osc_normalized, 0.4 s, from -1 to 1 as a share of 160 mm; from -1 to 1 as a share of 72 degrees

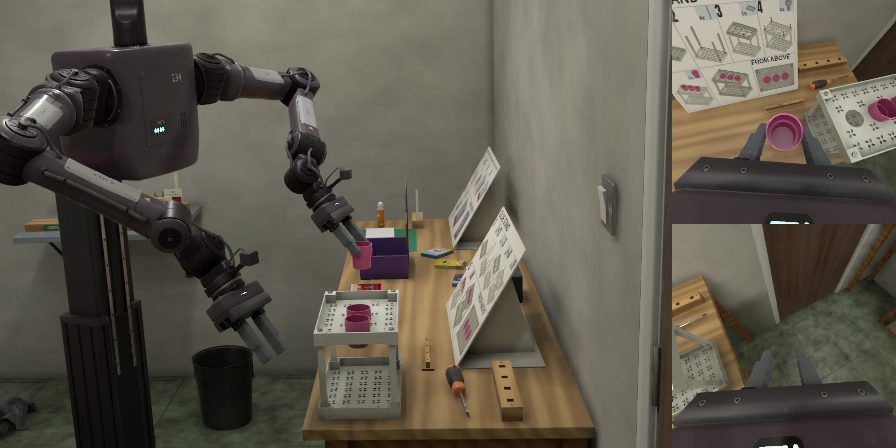R 548 -320 215, 64 -4 -77, -6 -100 0, 34. L 457 236 249, 64 3 -76, 4 -100 0, 48. Base. Camera 1325 -1576 787, -44 87 -23, 90 44 -5

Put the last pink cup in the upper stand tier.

[0.000, -0.002, -0.001, 0.000, 0.000, 0.000, 0.38, 0.240, -0.523, 0.062, 0.002, -0.001, -0.154, 0.19, 0.000, 0.000, 0.000]
